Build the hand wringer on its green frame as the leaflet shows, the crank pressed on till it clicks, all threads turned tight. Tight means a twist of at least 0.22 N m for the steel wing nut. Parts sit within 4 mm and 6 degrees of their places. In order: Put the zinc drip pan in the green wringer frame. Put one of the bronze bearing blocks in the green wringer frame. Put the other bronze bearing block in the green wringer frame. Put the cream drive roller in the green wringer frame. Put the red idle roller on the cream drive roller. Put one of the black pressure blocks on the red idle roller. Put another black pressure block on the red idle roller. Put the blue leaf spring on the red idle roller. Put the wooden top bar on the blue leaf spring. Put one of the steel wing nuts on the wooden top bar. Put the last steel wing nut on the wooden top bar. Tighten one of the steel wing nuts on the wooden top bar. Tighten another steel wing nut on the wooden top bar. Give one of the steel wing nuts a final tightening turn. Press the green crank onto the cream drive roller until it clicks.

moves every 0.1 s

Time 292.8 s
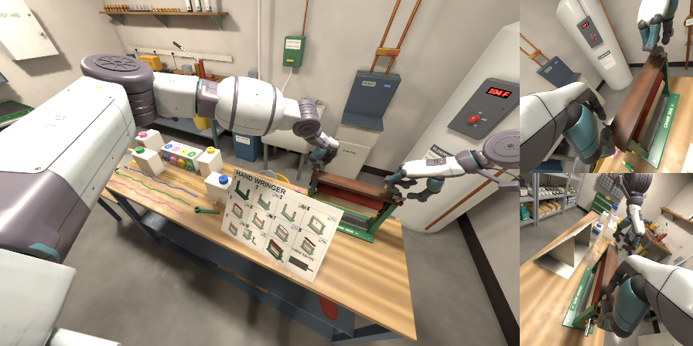C543 R623615346500600501414499551009t524537633i526579634m508554592e671558227 L560616383500600499418500443009t524463633i526421635m509446593e430535348

R500499502500462500500 L500499502501462500500e507541502
R500500502499458500500e490513544 L500499501500457500500
R501502501499453499500 L501501499500452500500
R501500502499448499500 L502499500501448501500
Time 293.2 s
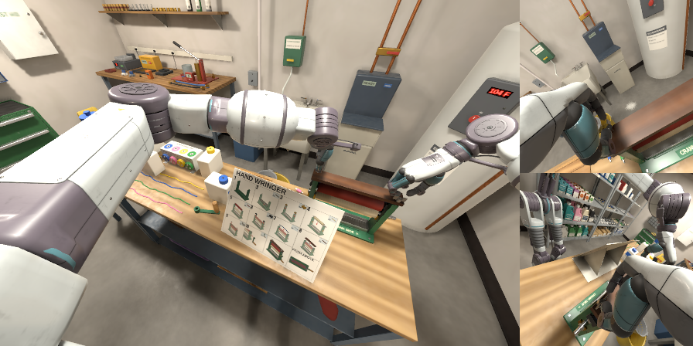C544 R623615346499600502400499491010t524537633i526580635m508554593e667564243 L560615383502600499468500405010t524464634i526420636m509446593e437546349

R500501501499445499500 L501501500501446502500e555506501
R499505502499451499500 L500505499500451502500
R499515501498472498500 L500515499500472502500
R499523500498498498500 L500524498500497502500
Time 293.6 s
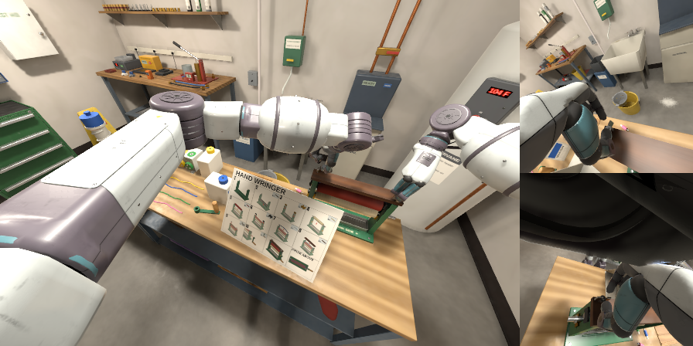C544 R622618346498600501426499433010t524537633i526580635m508554593e660569261 L560618384502600500531499405010t524464634i526420636m509446593e454551349

R500516499499525498500e508500482 L500516499501524502500
R501503498499544499500e516492463 L499503500501544501500
R500498497500551500500 L498498498500551500500
R500500497500551500500 L498500497500551499500
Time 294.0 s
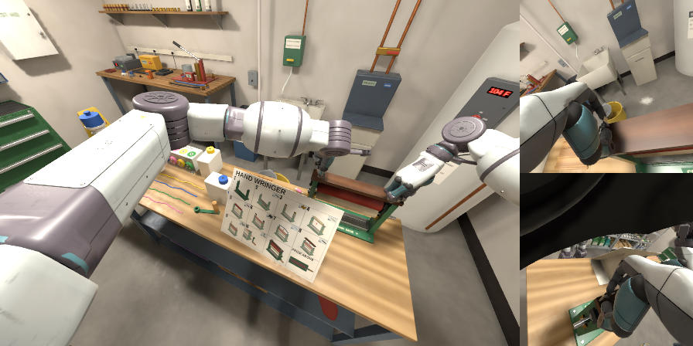C544 R623622346500600500402500479010t524537633i526580635m508554593e665568248 L560622384499600501479500402011t524464634i526418636m509446593e441551349

R500500498500548500500 L500501498500547499500i500502499
R500500499501544501500 L500500500499544499500e470496497
R500500499501539501500 L500500500499539499500i500503499
R500500498501534501500 L499500500499534499500i500502499
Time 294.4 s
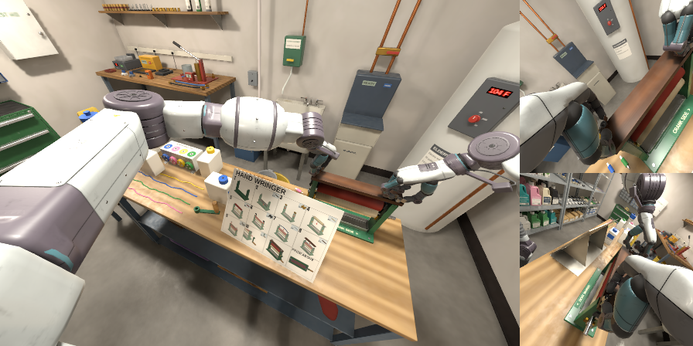C544 R623622346500600499410501543011t524536634i526580635m508554593e670562230 L560622383499600501424500435011t524464634i526419636m509446593e429549348

R499500498501532501500 L500499499499532499500
R498500498501531500500 L500498500499531499500i500502499e497502499
R498500498501530500500t501501499 L500499500499530499500
R499500499501530500500 L500499500499529499500
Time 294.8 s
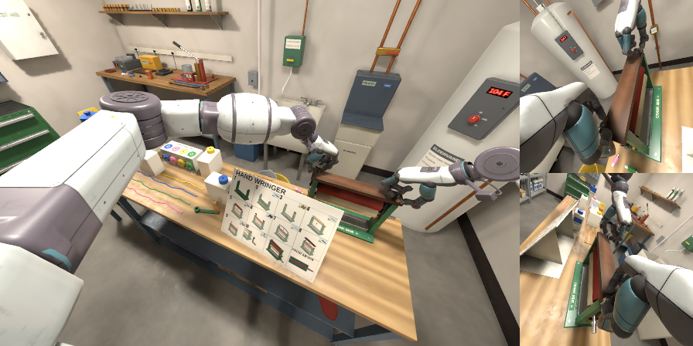C544 R623622346500600499438501579011t523536634i526580635m508554593e672557220 L560622383500600501403500476011t524464634i526419635m509446593e428550347

R499500499501530500500 L500501499499529499500e510514500
R498499499501531500500t502501500 L500499500500530500500
R498499499501531500500 L500499500500531500500e520514501
R498500499500531499500 L500501499500532500500
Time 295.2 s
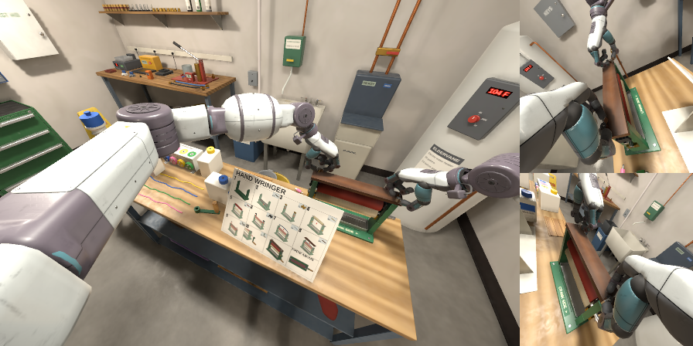C543 R623622346499600499479500598011t524536633i526580635m508554593e672554216 L560622384501600500402501520010t524464634i526420635m509446593e434557348

R498500500500533499500 L500500500500533500500
R498499501501537499500 L499500501500536501500e538507501
R498499501501539499500 L499501501501538501500
R498499501500543499500 L500500501501543501500e553497499
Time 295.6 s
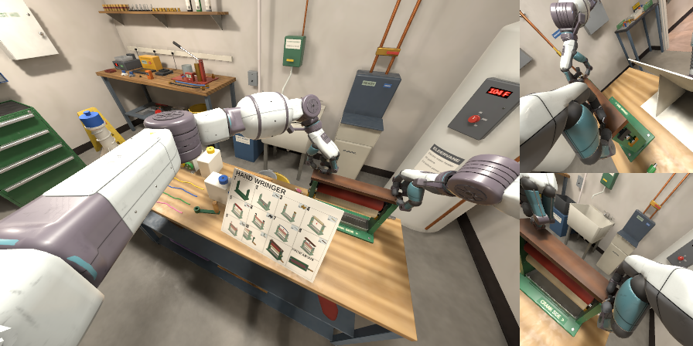C543 R622622345499600500531501595011t524536633i526580635m508554593e672557220 L560622383501600500426501567011t524464634i526420635m509446593e449561348

R498500501500549499500e492525542 L500501500501548501500
R498499502500552499500 L501500501501551501500
R499499502499551498500 L500501501501550502500
R499500502499535498500 L500501501501534503500e544490492
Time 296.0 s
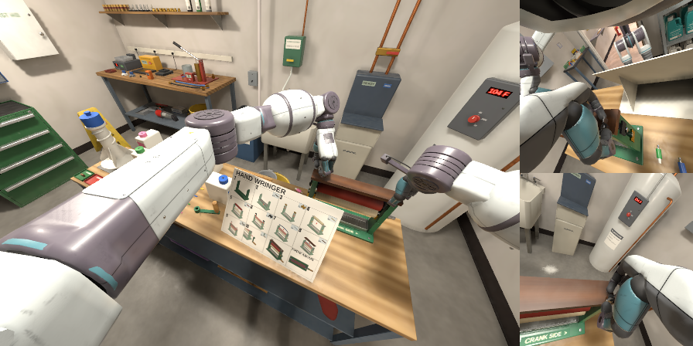C543 R622623345498600501587502549011t524536633i526580635m508554593e667569238 L560623383503600500491501600011t524464634i526420635m509446593e475559346

R498499502499514498500 Li500501500
L498499501501502502500
Rt501502500 L498499500501500501500
R500500500
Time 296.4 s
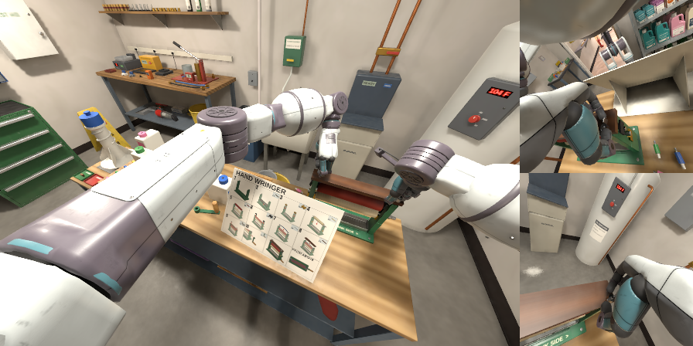C543 R622622345499600500592501538010t525536633i526580635m508554593e666572243 L560622383501600500502500600011t525464634i526420635m509446593e480557345

hold
Rt500501500
R500495500500497500500t499497500i499503500 L500496501500497500500t500503500i500498499
R500484500500490500500 L500484501500490500500i500497499
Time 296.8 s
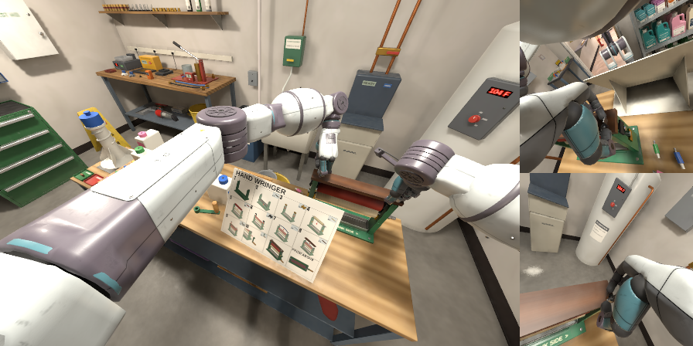C544 R622621345500600500592500540011t525536634i526581636m508554593e666571242 L560621383500600500501500600011t525464633i526419635m509446593e479557345

R501478500500478500500t499496499 L500478501500478500500
R501486499500461500500t500498500e513470459 L499485500500461500500e453499509
R500496498501451501500t500499500e513467449 L498497499500451499500i500500501e438505509
R500499498501451501500e510470451 L498500499499451498500
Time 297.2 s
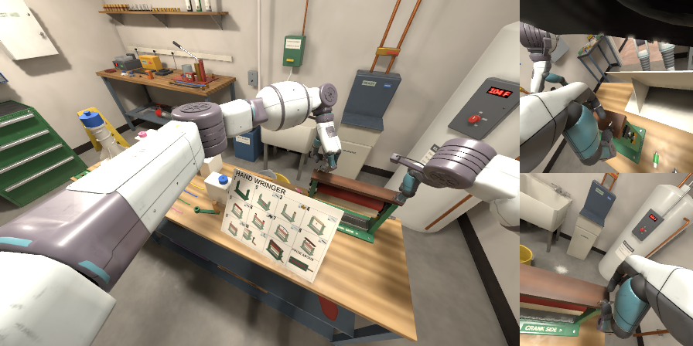C544 R622616345501600499560501580015t524533633i525583636m508554593e671561228 L560616384499600501451498587015t524467633i526417635m509446593e461556348

R501499499501454502500 L499500500499454498500
R502501500501459502500 L500501500499458498500e448500501
R502501501501463502500 L501501500499463498500e456491500
R502501501501466502500 L500501500500465498500e463482499
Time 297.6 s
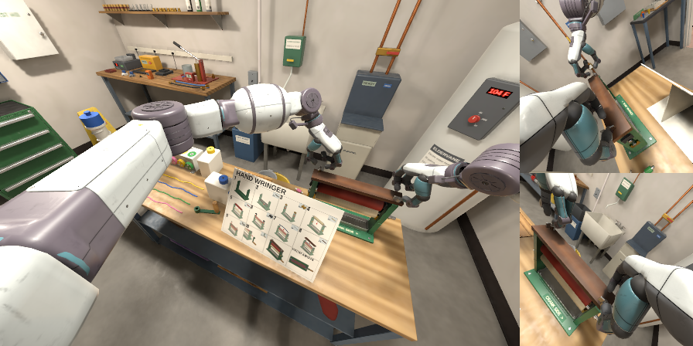C543 R622616345501600499501501600015t524533633i525583636m508554593e673554217 L560616383499600500409499542015t524467634i526417635m509446593e440555349

R502499501501467502500t500503500i501497500 L500500500500467498500t500499500e470472499
R501500500501468502500t500503499i501496498m500500499 L499500499500469498500t500497499i500503499m500500499
R500501500500470501500t500501500i500498500m500500501 L499502500500469499500t500499500i500502500m500500499e483469498
R501500501500470501500i500499500m500501500 L500501500500470499500t500498499i500502499
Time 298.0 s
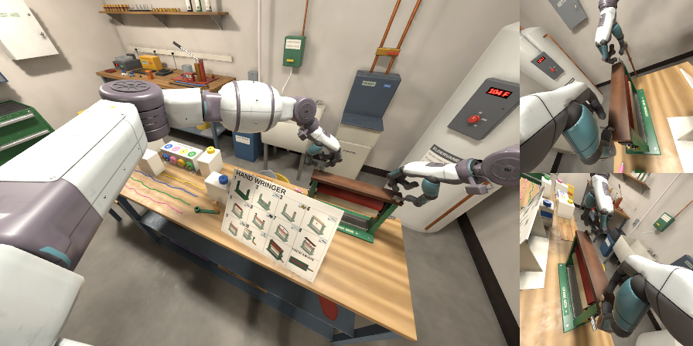C543 R623616345501600500455500589011t524535633i526580635m508554592e673553217 L560616384500600500400500495012t525465633i526419635m509446592e431542348

R501500502500471501500i500500501m500500501 L500500500501471500500t500501500i500501500m500500501
R501501501500472501500i500499500 L500502499500472500500m500500501e499475499
R500501500499473501500t500504499i500496499m500500498 L500500500500473499500t500497499i501505499m500500498e498494500
R500500500499473500500t500502500i499500500m500500499 L500501500500473500500t499500500i500500501m499500500e497515501
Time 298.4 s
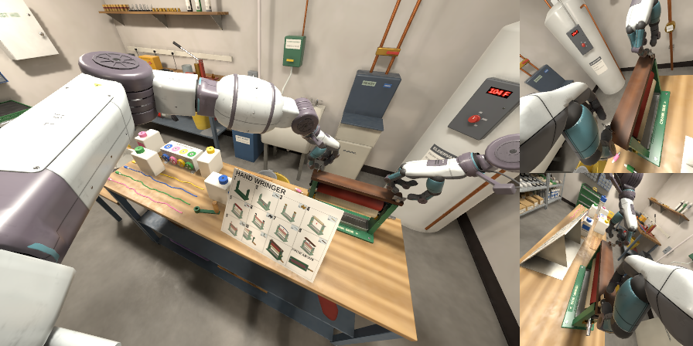C543 R623616345500600501422499563011t524535633i526579635m508554593e672557223 L560616383500600499411500454011t525465633i526421635m509446593e429533348

R500499502500469500500i500501500 L500499500501469500500t500499500i500499500m500500501e500530501
R500500502499463500500m500500501 L500500500501463500500m500500501e508527502
R500501501499459500500 L500500501501459500500i500499500
R501501501499454500500 L501500501501454501500
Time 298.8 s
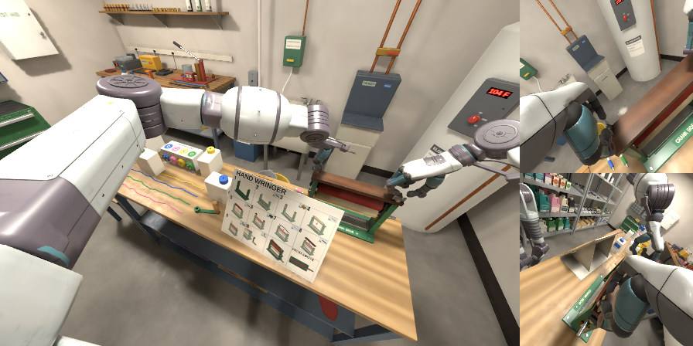C544 R623615346499600501401499515010t524537633i526580635m508554592e669564237 L560616383501600499446500416011t524464633i526420635m508446593e433542348

R501501502499449499500e483513554 L502500500500449501500e544502503
R500501502499446499500 L502501499500446501500
R499501502499448498500 L500502499501447502500e555506500
R498513501498466498500e488499532 L500514499501465502500
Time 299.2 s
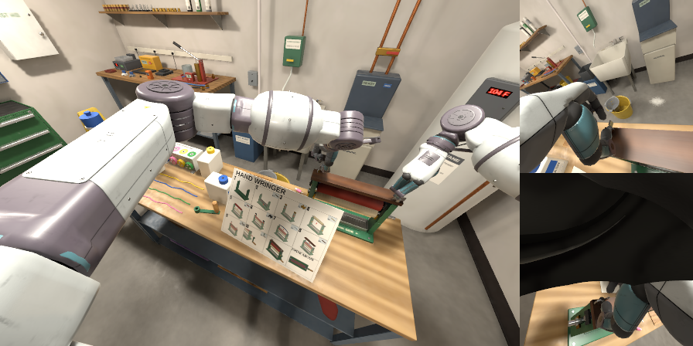C544 R623616346498600502419500441010t524537633i526580635m508554593e661569258 L560616384502600500521499402011t524464633i526420635m508446593e452545349

R499522500498489498500t500501500i500499500e496495512 L500522499501489502500t500499500i500501500
R500518499499517499500t500505500i501495500e505498489 L499519499500516502500t499496500i500505500
R500506498499539499500e513497468 L500506499500536501500
R501499497499550500500i500498500e518492455 L499500498500546500500t500497500i501505500
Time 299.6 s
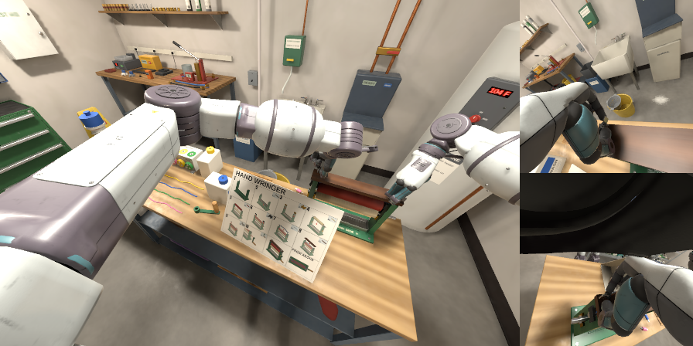C544 R622623346500600500410500456005t524540633i527577635m508554593e663567254 L560623384500600500507500400006t524461633i526423636m508446593e449547349

R500499498500552500500t500502500i500501500 L499499498500548500500t500498501i500500499e455493499
R500500499501551500500t500497500i500499500 L499500499500547500500t500498500i500500499
R500499499501549501500t501505497i501492497m500500499 L500500499499545499500t500497500e466495496
R500500498501544501500t502514493i502485493m500499496 L500500499499541498500t500501499e476487497
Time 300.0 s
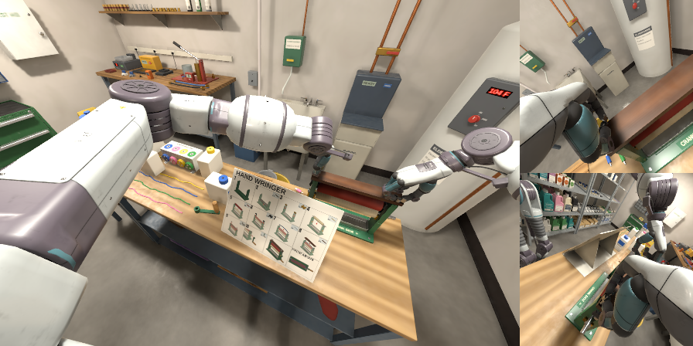C544 R623623346501600499404501529005t523539633i527575635m508554592e670562235 L560623384499600501442500419005t524459633i526421635m508446593e434544348

R499499498501538501500t504521489i504481489 L500499499500536498500t501493497i502510496m500500498
R499499498501535501500i503485492m500500496 L500500498499532499500t502486493i504518492m500501496
R498499498501533501500t504521490i503484492m500500496 L501499498499530499500t502481490i504522488e496499500
R497499498501531500500m500500496 L500499497499529499500i504520489m500500496
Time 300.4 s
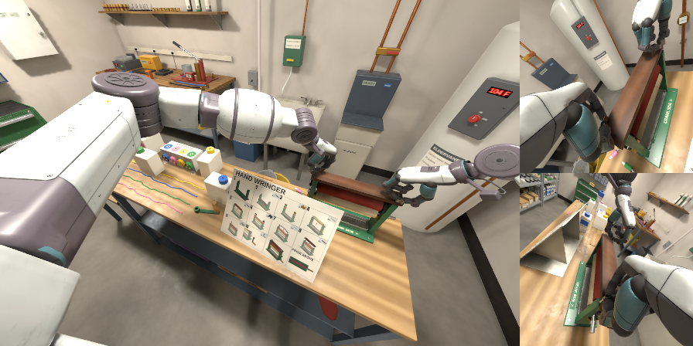C544 R623622346500600499432501574001t523541633i528572634m509554587e672556221 L560623384500600501410500456001t525457632i526424635m508446589e429540347

R496499498501530500500i503484491m500500496 L500498497500529499500t502482491i504519490m500500496
R496500498501530500500t505521489m500500496 L501498497500529499500m500500496e502532499
R495500498500531500500 L502497496500529499500t504482491i498518489m500500496e506547498
R495500498500531500500m500500496 L501497495499529500500t505481491i497518489m500500496e512553497
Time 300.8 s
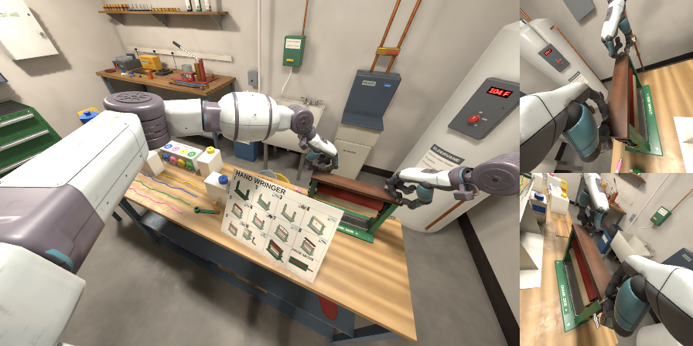C544 R624622345500600499471501596001t521541633i527571634m509554582e672553216 L560623384500600501400500496000t523455632i534427635m509446584e430553347

R495500498500532500500 L501497495499529500500e518550496
R495500499500534500500 L500497496499521499500i499519488m500500497e516532497
R494500500500537499500m500502499 Le508513498
R493500500500540499500 L500499498500502500500t506480489m500499498
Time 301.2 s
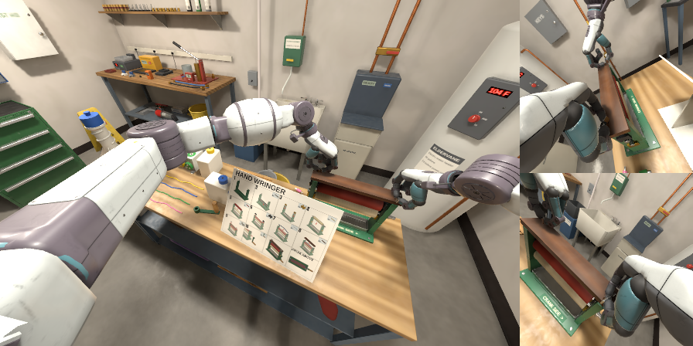C544 R623622345499600499521501598001t521542633i527572635m509554579e672555218 L560623384501600500403501524000t522456633i527426636m509446581e435567346

R493500501500545499500
R493500502500549499500t506520490i504483490 Li504519488m500498498
R493500502499551499500
R493500503499547499500
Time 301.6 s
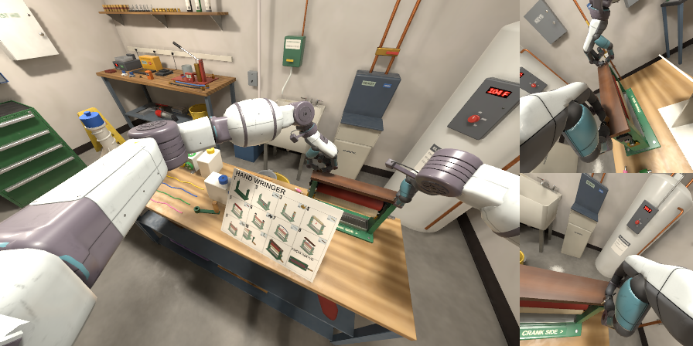C543 R623622345499600500580501560001t520542633i527572635m509556579e669565234 L560623384501600501403501524000t523456633i527426636m509444578e435567347

R494500503499529499500
hold
hold
R495500503t508518490 L500498496499503500500
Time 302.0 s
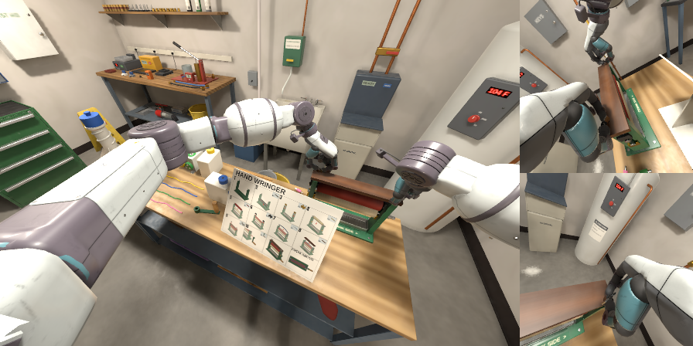C543 R623622345500600500592501538001t519543633i527573635m509556579e666570242 L560623385501600501403501524001t523456633i528426636m509444578e435567347

R495500504500498500500t504509496i502491496 L500499496500516500500
R495501504500496500500t500499500i500499500 L499499497500530500500
R495501503501495500500i500501500 L500499496500537501500
R496500502500495500500 L499499496500539501500e544496502
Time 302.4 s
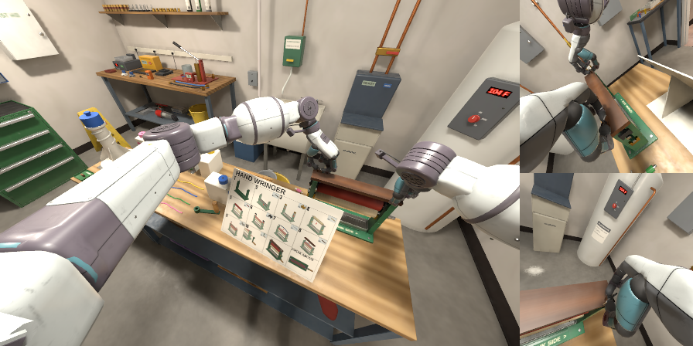C544 R622623345500600500591500542003t517542633i527574636m509556579e666570241 L560623384501600501417500556001t525456633i528426636m509444578e446569347

R497499501500495500500t502499500i500500499 L498499496500539501500e546492501
R498497500500495500500t502498500i500501499 L497499496500537501500e544492499
R499486500501490500500t502494500i499505500m500500501 L496499496499524500500e528495498
R499475500501481500500t505490500i499509500m500499506
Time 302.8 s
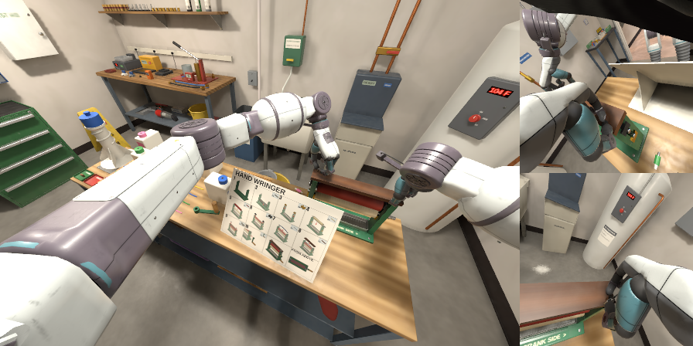C544 R622621345500600500585500552006t518539633i527575635m509556579e667568238 L561623384501600500451500587001t529456633i527425636m509444578e462566346

R498479499501467501500t507491501m500500507
R498492497500454501500t505496501m500500507
R500498497501452501500t502501500m500500507
R500498498502456501500t500502500m500499506 L495499496
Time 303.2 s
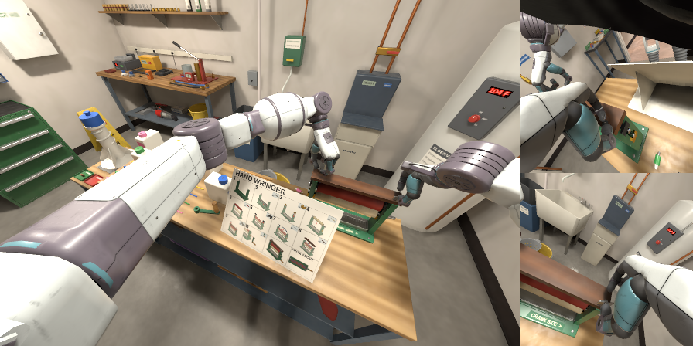C544 R622616345500600499541501591017t524532633i526583635m509555588e671558223 L561623384501600500452500588001t529456633i527425636m509444578e463565346

R499499498501460501500m500499505
R499499499501463502500
R500498499501465502500
R501498499501466501500t500502500i500498500
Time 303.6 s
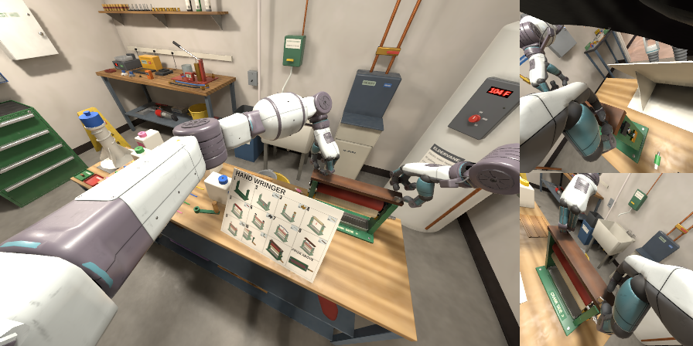C544 R622616345501600499486501599015t524533633i526583635m509554593e672553215 L561623384501600500452500588001t529456633i527425636m509444578e463565346

R500498499501467501500t500501500i500499500e500498503
R499499500500468502500t501505498i501495498m500500498
R498499500500467501500t500501500i500499501m500501500
R498499499500464501500t500501499i500499500m500501500
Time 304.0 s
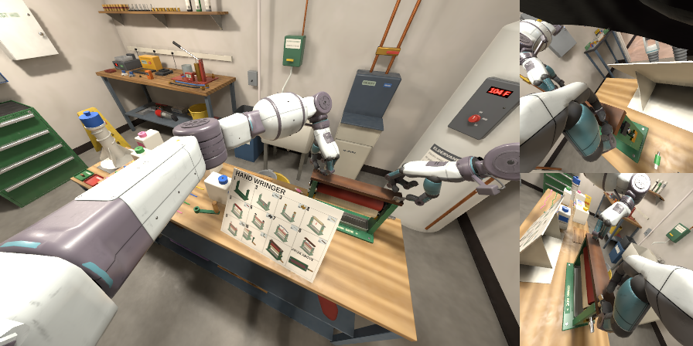C544 R623616346500600500441500580010t524536632i526580634m509554592e672554218 L561623384501600500452500588001t529456633i527425636m509444578e463565346

R499499499500462501500t500505499i500495499m500500498
R499499500499459501500t500501500i500500501m500499501
R498499500499453500500t500499501i500502501e491519547
R498499500499448500500t500498501i500503501m500500502
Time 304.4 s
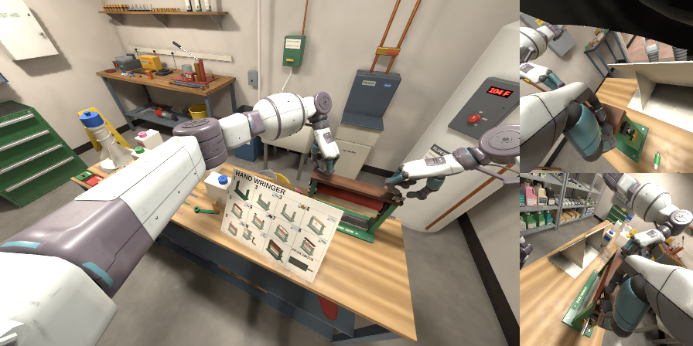C544 R623616346500600501405499530009t524537633i526579635m509554593e669561232 L561623384501600500452500588001t529456633i527425636m509444578e463565346

R498499500499446500500i500501500
R497500500499445499500e482514557
R497499500499445499500
R498501500499452498500
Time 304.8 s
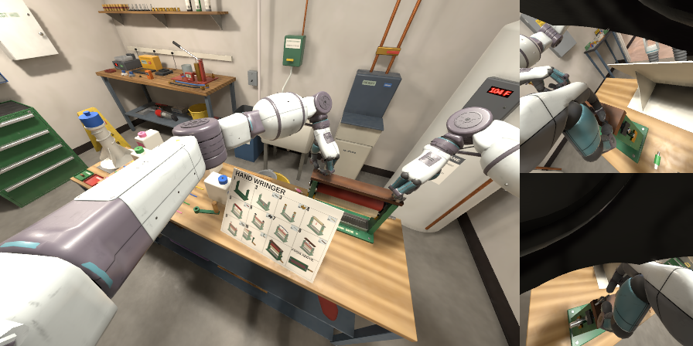C544 R623616346498600502412499452010t524536633i526580635m509554593e662567254 L561623384501600500452500588001t529456633i527425636m509444578e463565346

R498514500499473498500
R498521499498497498500t500503500i500497500
R499515497498522499500t500505500i500495500e506501484
R499503497500540499500i500498500e514494466
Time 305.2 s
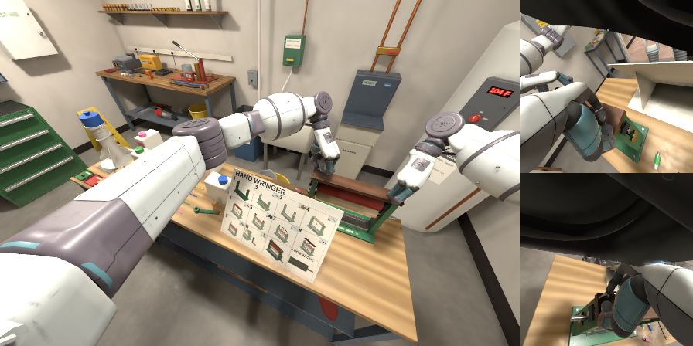C544 R622623346500600500417499444007t524539633i526579636m509554593e661570257 L561623384501600500452500588001t529456633i527425636m509444578e463565346

R500498497500547500500t500503500i500501500
R499499498500548501500t500502500
R499499498500549500500t500498500i500499500e516484451
R498498498501543500500t501506497i501491497m500500497
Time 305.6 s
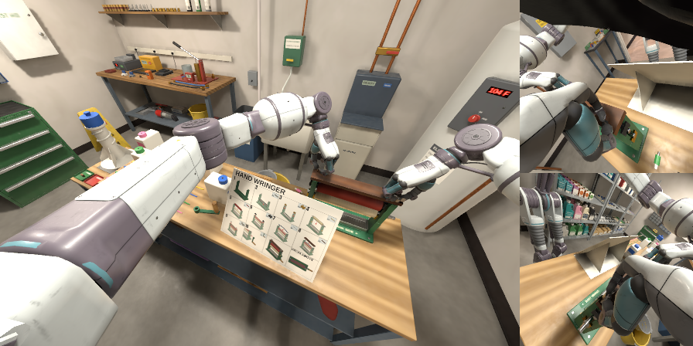C544 R623623346501600499401501511005t524541633i526579635m509554593e667566239 L561623384501600500452500588001t529456633i527425636m509444578e463565346

R498498499502524501500t502514492i503484492m500499496
Rt504521489i504480489m500499496
Rm500500496
Rt504519491i501484491m500500496
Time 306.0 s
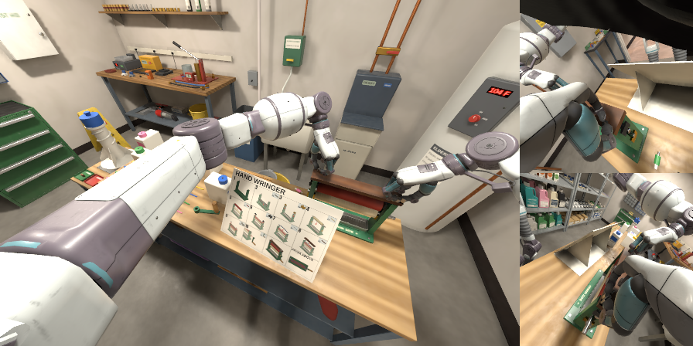C544 R623623346500600500405500532000t524543632i532573634m509554588e669563233 L561623384501600500452500588001t529456633i527425636m509444578e463565346

R497497497500505500500i498483491m500500496 L495499496500502500500
R497497497500519500500m500500496
R497498498499531500500t505519490i501482490m500500496 L495499496
R496498496500536499500t505521489m500500496
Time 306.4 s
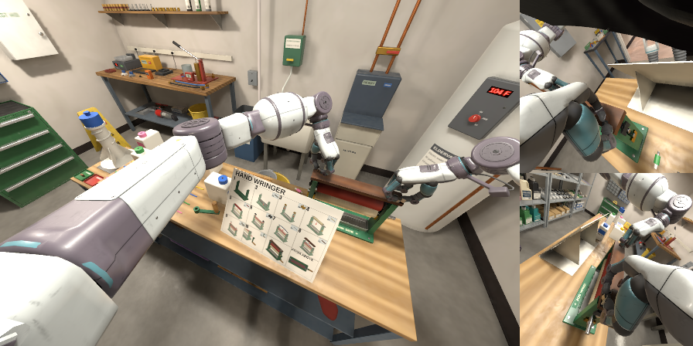C544 R623623346499600499416500555000t521544632i535571634m509554583e670560226 L561623384500600500452500588001t529456633i527425636m509444578e463565346

R496498497500537499500
R497498499500535499500t508521490i503482490m500501497
R497498500501532499500
R497498500501521499500
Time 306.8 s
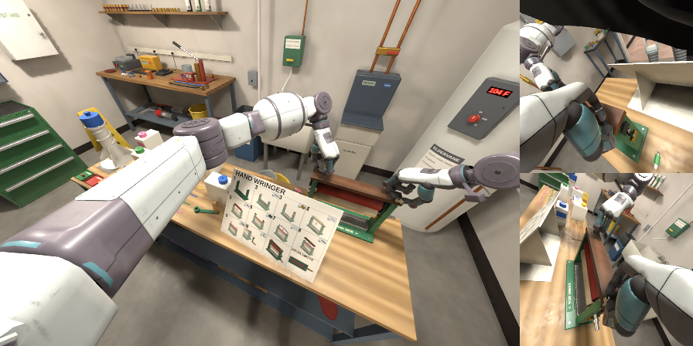C544 R623623345499600499453500588000t518543632i527572635m509555579e672555217 L561623384500600501452500588001t529456633i527425636m509444578e463565346

R497498500501509500500
hold
Rt512522489i504483489m500501500
R498499500499503499500
